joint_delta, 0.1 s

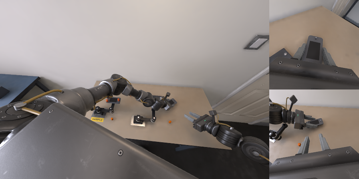R joints 44 59 -79 116 -13 -18 -118, 498 -198 111, 53 62 -57, 77 -64 1, 34. L joints 60 8 -111 76 3 -37 -93, 604 -80 22, 65 -50 -57, -61 -80 0, 55. Torso joints 810. Head 25 52. Camera 119 32 700, 56 27 -78, 43 -90 0

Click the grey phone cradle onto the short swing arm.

R500500500501500499500500 L531541506586477487497490
